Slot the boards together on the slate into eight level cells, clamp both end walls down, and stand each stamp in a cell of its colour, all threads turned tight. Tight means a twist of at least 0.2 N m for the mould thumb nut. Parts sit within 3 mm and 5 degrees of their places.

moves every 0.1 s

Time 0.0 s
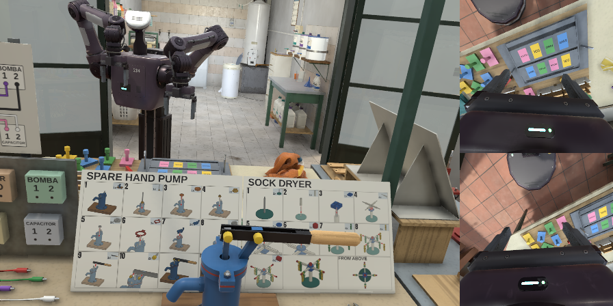C520 R372585684500600500595500467110e314508742 L455604630500600500594500467110e485525700

R499500502 L499499501
R499498502 L499497502
R499493501e501493499 L499492502e499493499
R499486501e501486498 L500486502e500486498
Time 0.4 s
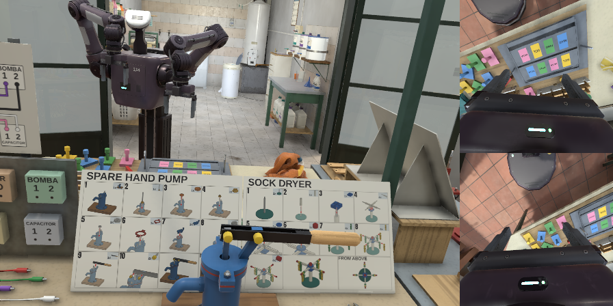C520 R372583684500600500595500467110e314507742 L455602630500600500594500467110e485524700

R500480502e501481498 L500480501e499481498
R500476502e502479501 L499476501e498479499
R499474502e503478502 L499474501e497478499
R499477501e502479500 L499476502e498479499
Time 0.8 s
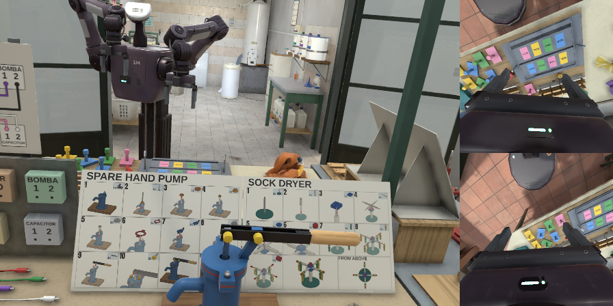C520 R372573684500600500595500468110e315498743 L455592630500600500594500467110e485514700

R499480501e501480498 L499479502e499480498
R499481501e501480498 L499480501e499480498
R499480502e501480498 L499480501e499480498
R499479502e501480498 L500479502e499480498
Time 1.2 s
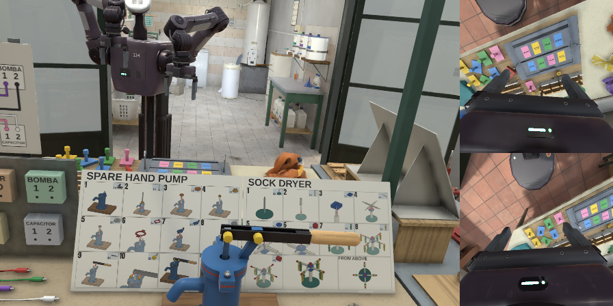C520 R372564684500600500595500468110e315489743 L455583630500600500594500467110e485505700

R499478502e501480499 L500478502e499480499
R499479502e501480499 L499479502e499480498
R499480501e501480499 L499479502e499480498
R499481501e501480498 L499480501e499481498
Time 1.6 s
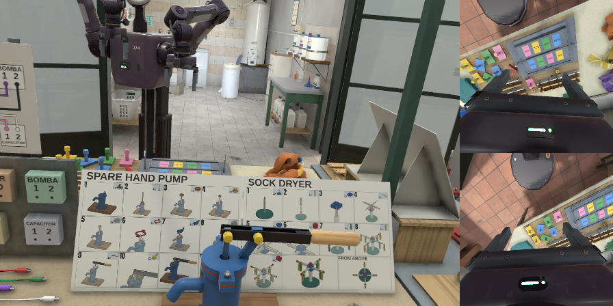C520 R372555684500600500595500468110e315480743 L455574630500600500594500467110e485496700

R500481502e501480498 L499480501e499481498
R500482502e501480497 L499482501e500481497
R499486502e499481495 L499485502e502482497
R499492502e500488496 L499491502e501489497
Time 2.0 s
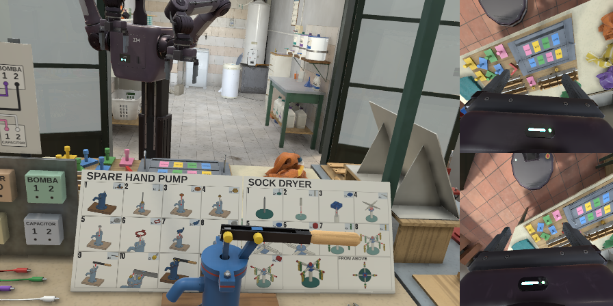C520 R372548684500600500595500467110e314471742 L455567630500600500594500467110e485488700

hold
hold
R499499501
hold
hold
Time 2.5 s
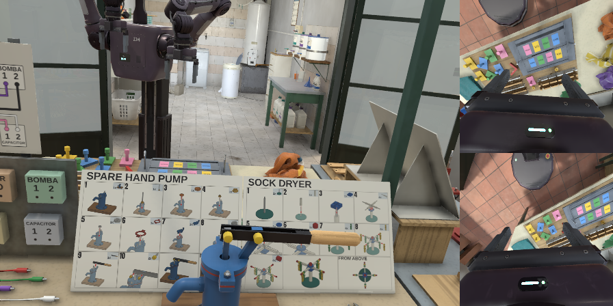C520 R372548684500600500595500467110e314470742 L455567630500600500594500467110e485487700

B500501501
B502506503
B503512506
B505519510
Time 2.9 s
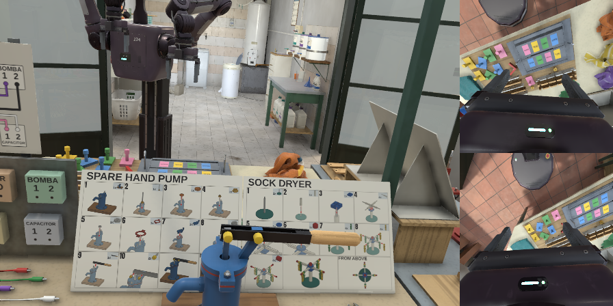C520 R374548683500600500595500468110e317470740 L457566630500600500595500468110e488487699

B506525514
B508531517
B509536519
B510541522
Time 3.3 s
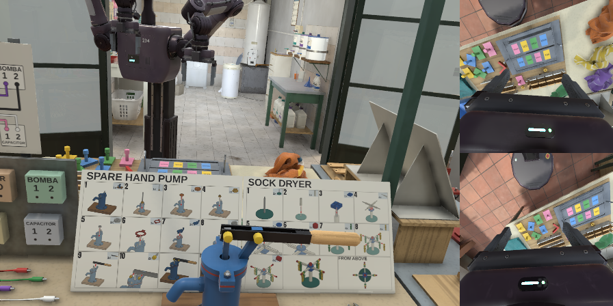C520 R390548674500600500596500473110e329470729 L476567626500600500596500473110e502487696

B511545524
B512549526
B512552528
B513554529
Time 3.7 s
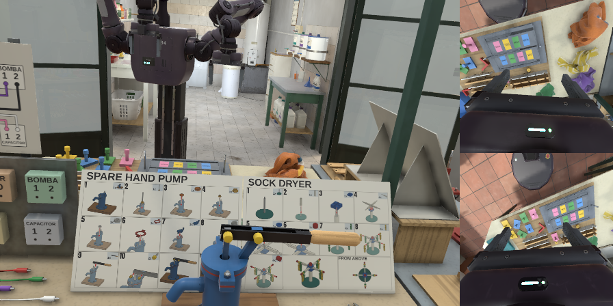C520 R415548663500600500598500481110e351470712 L505567621500600500598500481110e526487694

B513556530
B513557531
L499499502 B514557531
B514557530
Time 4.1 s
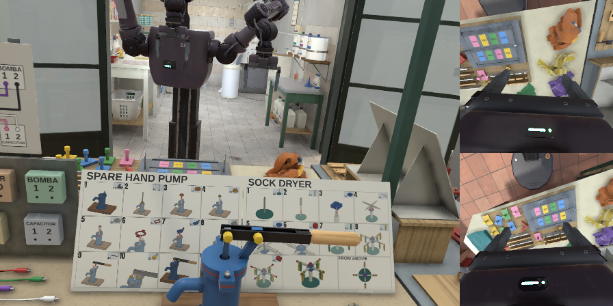C520 R447548652500600500600500490110e377470695 L540567619500600500599500490110e553487694

B513556530
B513554529
B512551528
B511548526
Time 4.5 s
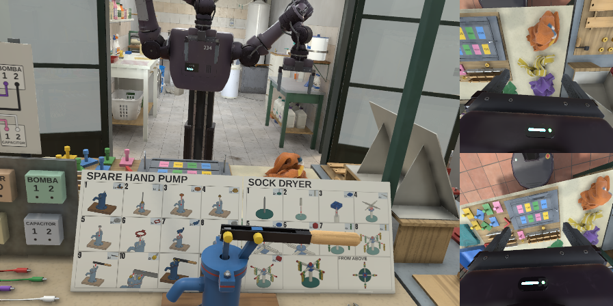C520 R474548645500600500600500498110e403470681 L569567620500600500600500498110e579487696

B511544523
B510539521
B509534519
B507529516
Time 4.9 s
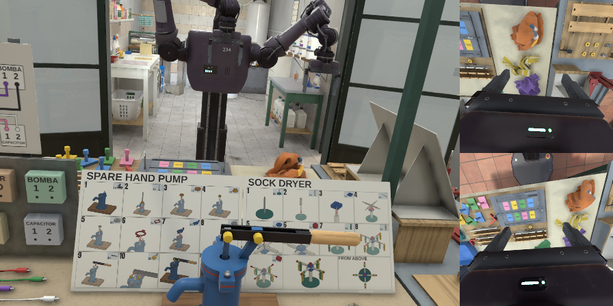C520 R500548641499600500600501506110e424470673 L597567623500600500600500506110e599487699

B506523512
B504517509
B503511506
hold
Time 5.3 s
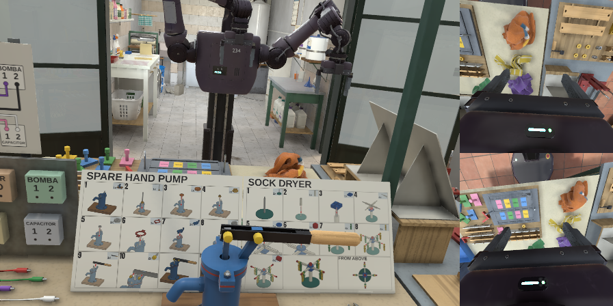C520 R511548640499600500600501509110e433470669 L608567625500600500600500509110e607487700

hold
hold
hold
hold
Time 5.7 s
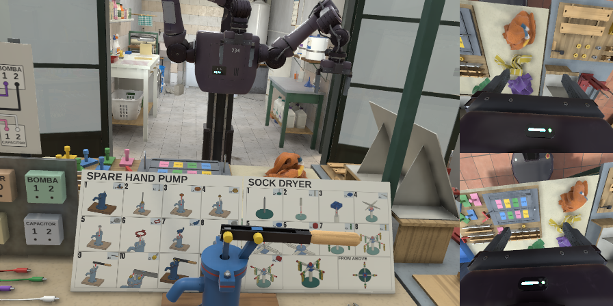C520 R510548639500600500600500509110e434470669 L607566625500600500600500508110e607487700

hold
R498509492500505500460
R493520481500511500460
R489531471500516500460
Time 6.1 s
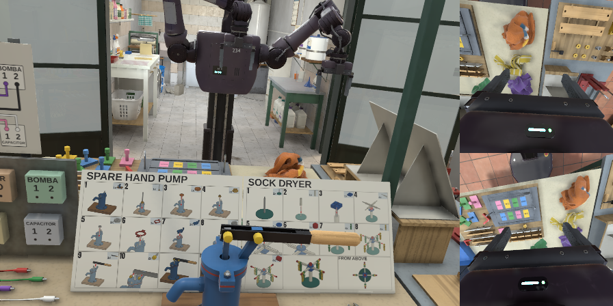C520 R510552636499600500600501501110e434472666 L609567625500600500600500509110e608487700

R487538465500519499500
R488541462499520499460
R489541462499521500460
R489541463499521500460
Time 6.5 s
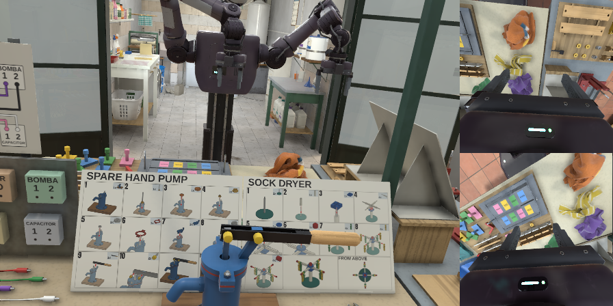C520 R504570619500600501596500471061e436478653 L608567624500600500600500509110e607487700

R489541463499521500468
R488541462499521500500
R488541461499521500500
R488541461499521499500
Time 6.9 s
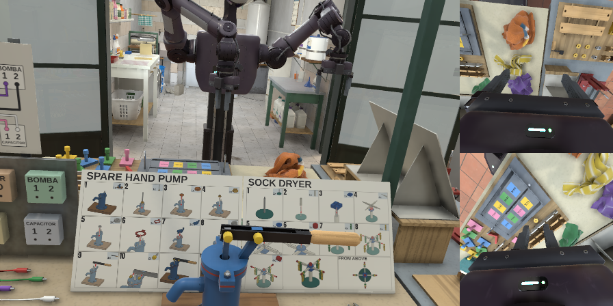C520 R499589602499600500581501442029e438488640 L608567625500600500600500509110e608487700

R489541461499521499500e506533472
R489541461499521500500e503541470
R489541462499522500500e502545471
R489541462499522499500e503547474
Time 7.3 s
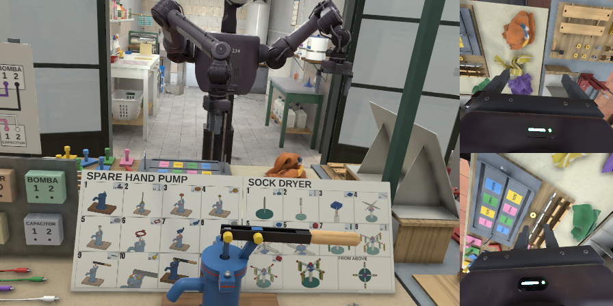C520 R494607585500600500558501419029e439505627 L608567624500600500600500509110e607487701

R488541461499521500500e507549478
R488541461499521500500e511550482
R489540462499521499500e517547487
R490540463499521499500e522546492
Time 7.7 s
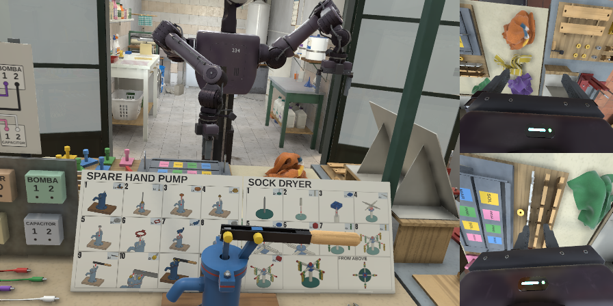C520 R488626567500600501529501404029e442525619 L608567624500600500600500509110e608487701

R491539466499520500500e528550496
R493532477499514500500
R496524488
R498512496499501499500
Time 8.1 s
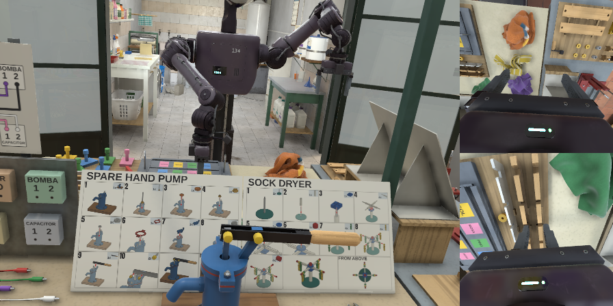C520 R485641557499600501509501400029e451542618 L608567624500600500600500509110e608487701

hold
hold
hold
R499499501
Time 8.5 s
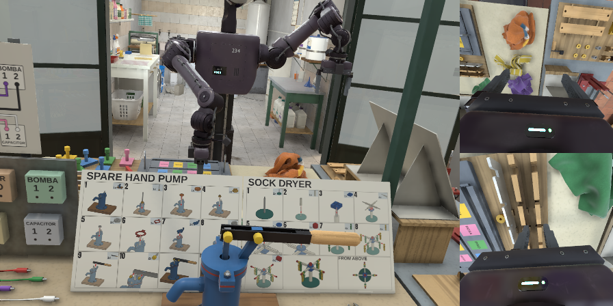C520 R485642556500600500509500400029e451542618 L608567625500600500600500509110e608487701

hold
R495504500
R489512496
R487521495
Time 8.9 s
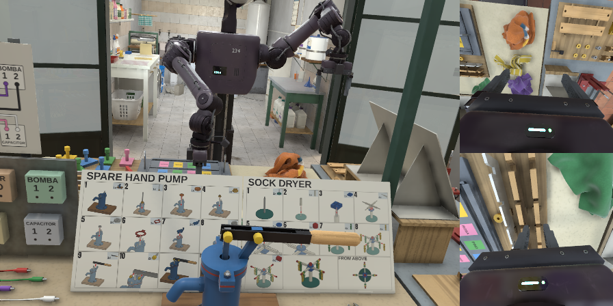C520 R483644555500600500509500400029e452545618 L608567625500600500600500509110e608487701

R492529499
R497531501
R499527502e520531510
R499518502499500500471e516525509
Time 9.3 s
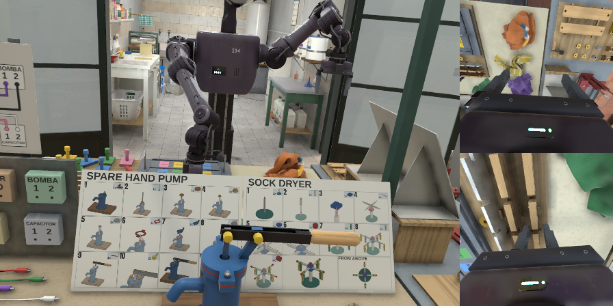C520 R481657554500600501509501400029e458556621 L608567624500600500600500509110e608487701

R499507503
hold
hold
hold
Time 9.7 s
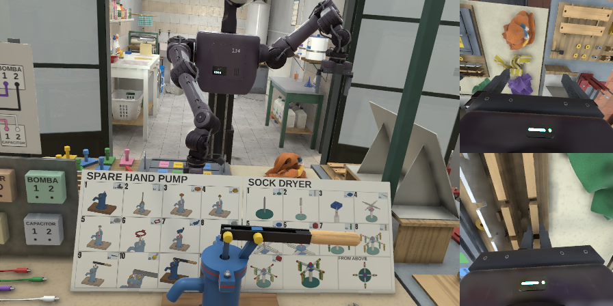C520 R481660554500600500509500400012e459559622 L608567625500600500600500509110e608487701

hold
R498491502
R498477502
R496463507
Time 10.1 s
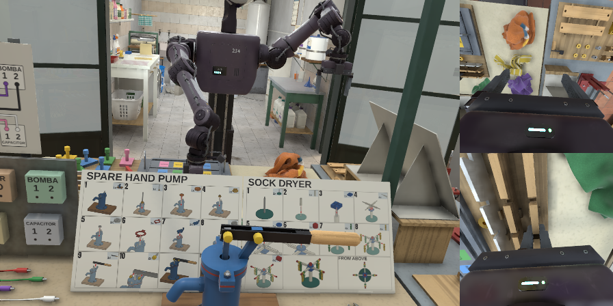C520 R481656554500600500509500400012e456554620 L608567624500600500600500509110e608487701

R495451515e462462489
R492454527e455463494
R489471539
R488485547
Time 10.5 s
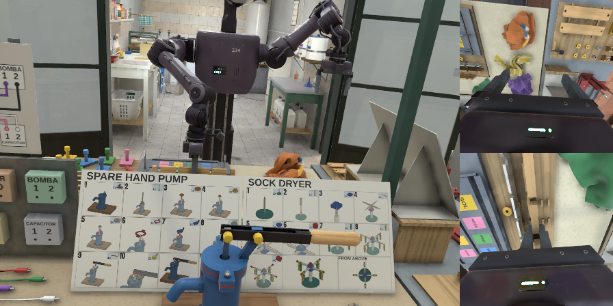C520 R479639565500600499509499400012e435538618 L608567625500600500600500509110e608487701

R487488552
R485487557
R484488560
R485488561
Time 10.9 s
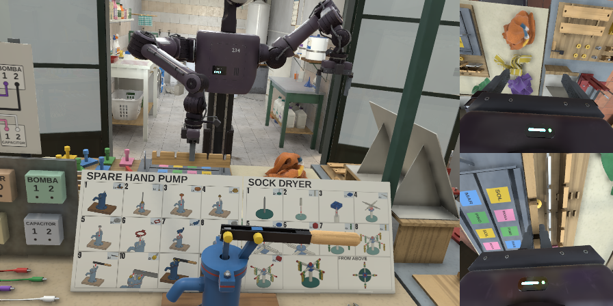C520 R474633589500600499509499400012e415533624 L608567624500600500600500509110e608487701

R484488561
R484487561e474494514
R484488561e477493514
R485488560
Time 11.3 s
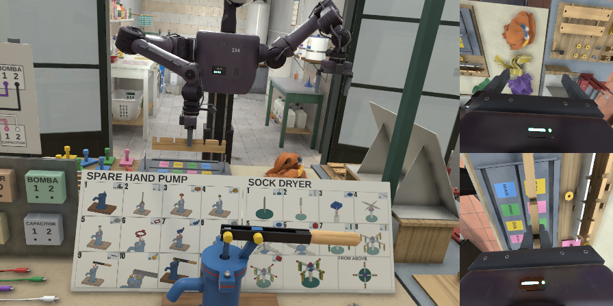C520 R468628615500600499509499400012e402531631 L608567625500600500600500509110e608487700

R485488560
R484490560
R486507551
R490528538
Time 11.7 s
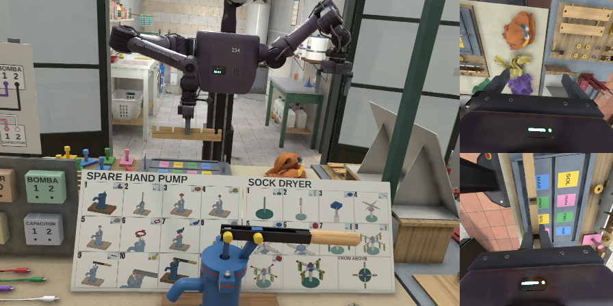C520 R463626640500600499509499400012e395532636 L608567625500600500600500509110e608487700

R494545522
R498553508
R499546501
R499533501
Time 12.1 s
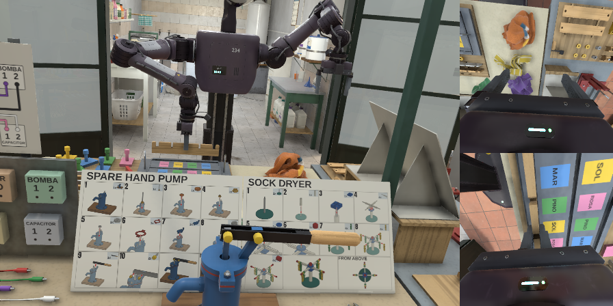C520 R462647645500600500509500400012e397545634 L608567624500600500600500509110e608487700

R498517502
hold
hold
R500499500 L499499501
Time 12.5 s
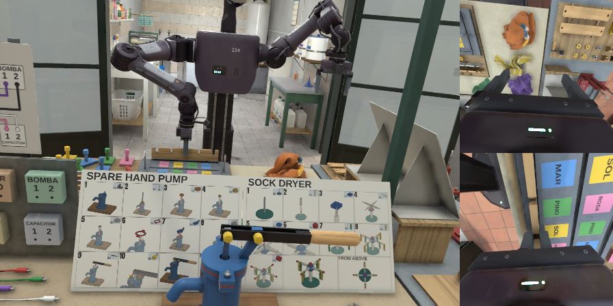C520 R462652646500600500509500400012e397548634 L608567625500600500600500509110e608487700

hold
R500500500500500501500
R501501500499500502500
R501503501499500502500
